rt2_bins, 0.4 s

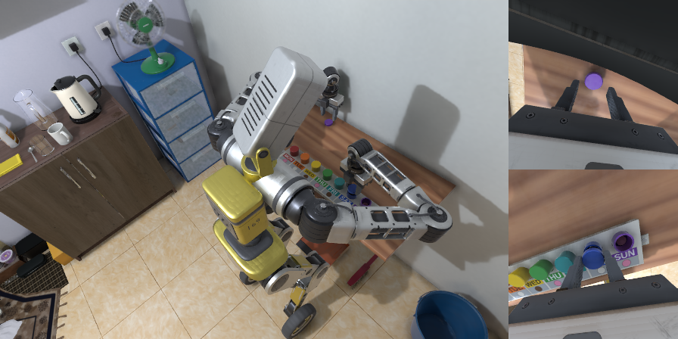R 342 -117 65, 0 0 -100, -10 -100 0, 37. L 574 223 57, 0 0 -100, 12 -99 0, 51. Base. Camera -236 -494 1047, 29 56 -78, 78 -61 -15

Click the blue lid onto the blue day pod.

0 128 128 128 128 128 128 188 128 128 126 128 128 128 136 128 128 128
